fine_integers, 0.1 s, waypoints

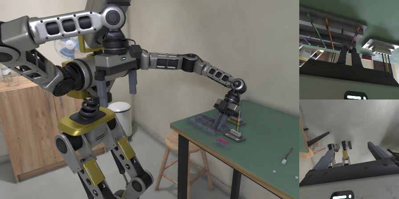R 387 -259 314, 0 0 -100, 0 -100 0, 110. L 504 250 29, -23 -54 -81, 92 -39 0, 16. Base. Camera 820 -722 534, -54 76 -35, 82 57 -3
38716,-25939,31396,-31413,29,1,11000,50419,25038,2865,22499,14943,-7320,1598,0,0,0

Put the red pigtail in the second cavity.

38670,-25967,31395,-31411,25,-3,11000,50435,25043,2786,22504,14941,-7295,1598,-25,-5,3
